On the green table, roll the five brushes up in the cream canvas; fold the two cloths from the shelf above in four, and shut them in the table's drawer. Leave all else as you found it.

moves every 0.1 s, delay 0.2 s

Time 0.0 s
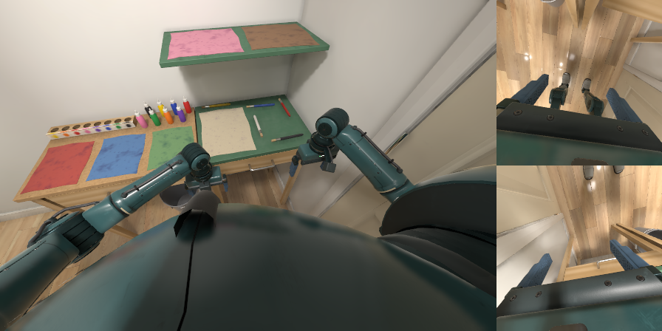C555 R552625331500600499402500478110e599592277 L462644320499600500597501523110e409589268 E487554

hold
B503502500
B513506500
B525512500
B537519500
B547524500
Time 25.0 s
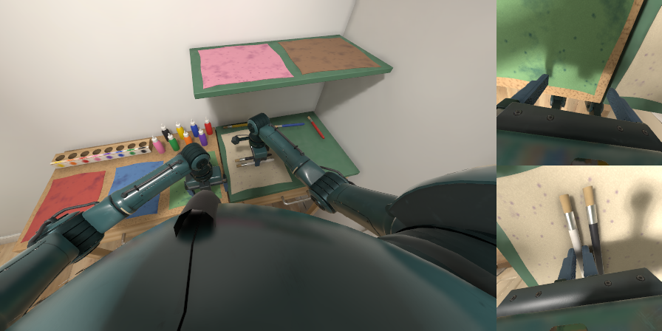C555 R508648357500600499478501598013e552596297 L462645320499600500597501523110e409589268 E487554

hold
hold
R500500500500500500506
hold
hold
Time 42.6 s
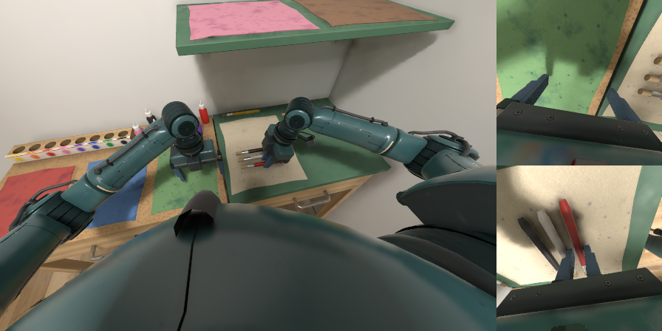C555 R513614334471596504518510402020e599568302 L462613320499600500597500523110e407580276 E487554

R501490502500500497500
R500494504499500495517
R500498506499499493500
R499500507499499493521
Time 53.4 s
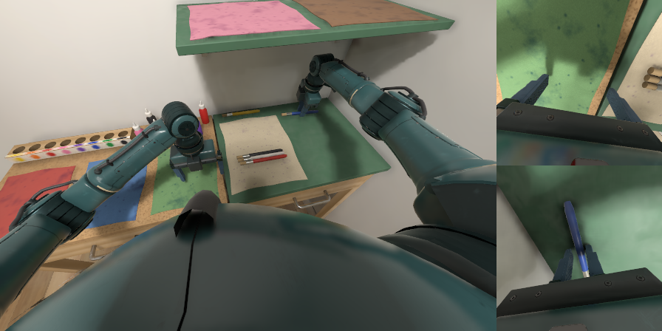C555 R557616404497598519513519403025e574556320 L462613320499600500597500523110e407580276 E487554

hold
R501500500
R501500500500500500497
hold
R500500500500500500497
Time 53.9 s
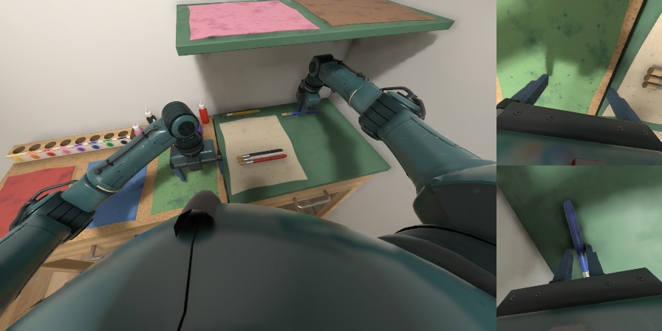C555 R557616404497598519513519403023e573556320 L463613320499600500597500523110e407580276 E487554

R500500500500500500497
R500500500500500500497
R499500500500500500497
R500500500500500500497
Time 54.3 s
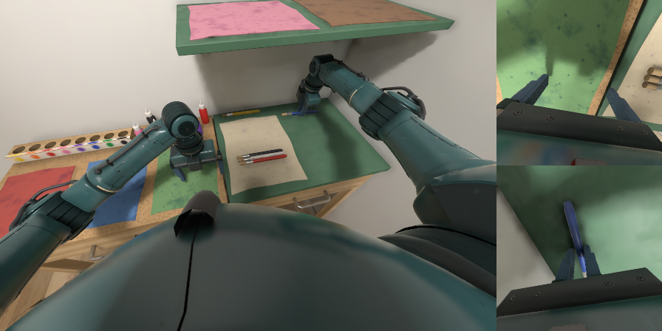C555 R557617404497598519513519403017e573556320 L462613320499600500597500523110e407580276 E487554

R500500500500500500497
R500500500500500500497
hold
R500500500500500500497
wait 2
R500497499
R500493498
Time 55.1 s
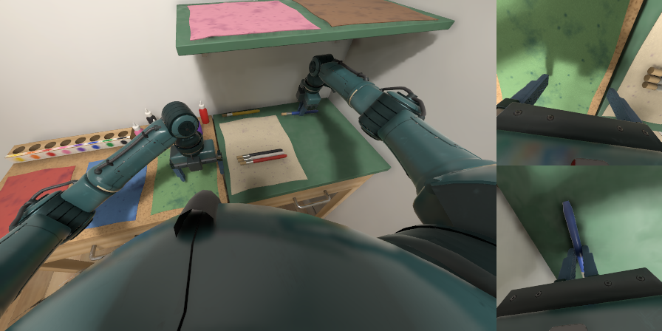C555 R557617404497598519513519403014e573556320 L462613320499600500597500523110e407580276 E487554

R500487497
R499483496
R495482491e516493497
R491484485499500500500
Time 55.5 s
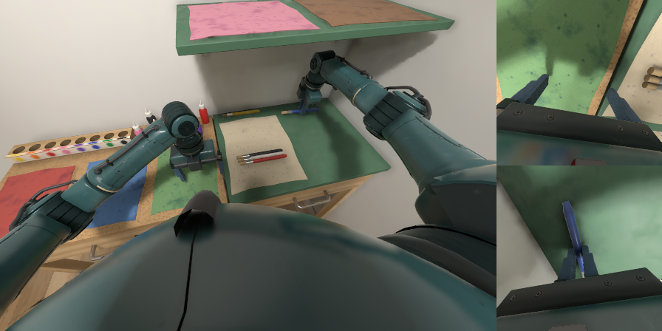C555 R557612403497598519513519403014e577555320 L462613320500600500597500523110e407580276 E487554

R484490476498499499500
R478495469497499499500
R474498465496498500500
R472500463496498500500
